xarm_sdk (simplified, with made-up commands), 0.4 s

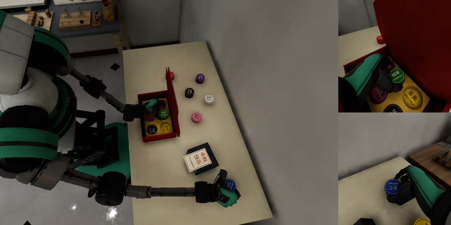R 739 -421 36, 45 35 -82, 62 -79 0, 32, tips 15 14 124, 15 78 125, 7 43 65, -10 40 58, -21 40 53. L 499 2 56, 53 -22 -82, -38 -92 1, 38, tips 15 -10 124, 15 -83 125, 6 -43 73, -10 -40 62, -22 -39 56. Base. Camera 455 -387 854, 9 43 -90, 98 -19 1
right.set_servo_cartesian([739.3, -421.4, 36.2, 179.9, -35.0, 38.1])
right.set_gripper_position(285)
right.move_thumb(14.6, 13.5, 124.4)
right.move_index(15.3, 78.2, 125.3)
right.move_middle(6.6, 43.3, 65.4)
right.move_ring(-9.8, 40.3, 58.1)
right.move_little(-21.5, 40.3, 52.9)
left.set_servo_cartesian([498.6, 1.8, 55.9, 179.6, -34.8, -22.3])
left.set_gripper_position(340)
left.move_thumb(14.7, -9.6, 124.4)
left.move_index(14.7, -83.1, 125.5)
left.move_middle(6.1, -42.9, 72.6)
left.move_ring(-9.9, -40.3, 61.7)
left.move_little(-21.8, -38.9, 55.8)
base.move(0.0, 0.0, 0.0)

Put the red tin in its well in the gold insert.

right.set_servo_cartesian([716.8, -404.1, 92.7, 179.9, -35.0, 39.7])
right.set_gripper_position(157)
right.move_thumb(15.2, 28.5, 122.5)
right.move_index(16.2, 62.9, 122.5)
right.move_middle(6.6, 43.8, 63.7)
right.move_ring(-9.8, 41.1, 56.8)
right.move_little(-21.5, 41.5, 50.6)
left.set_servo_cartesian([492.6, 72.0, 98.7, 178.2, -35.0, -22.7])
left.set_gripper_position(398)
left.move_thumb(14.8, -6.2, 124.4)
left.move_index(14.7, -88.1, 125.5)
left.move_middle(6.1, -43.6, 74.1)
left.move_ring(-9.9, -40.3, 64.5)
left.move_little(-21.1, -38.9, 58.3)
base.move(0.0, 0.1, 0.0)
